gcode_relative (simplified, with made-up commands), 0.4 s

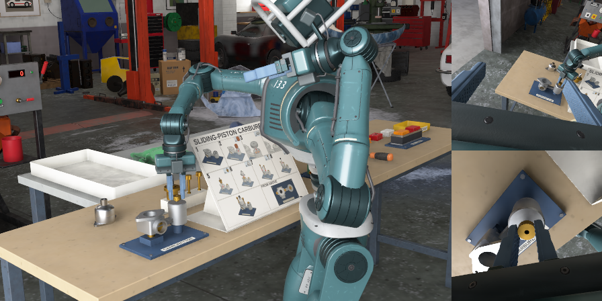R 400 -123 122, 0 -1 -100, -98 -19 0, 22. L 188 294 512, 84 -46 -29, -49 -87 -7, 110. Base. Camera 308 1535 659, -3 -97 -24, -100 4 -2

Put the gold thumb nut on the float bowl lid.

T1 G91 G1 X0.0 Y0.0 Z0.0 A0.0 B0.0 C0.0 S33.4
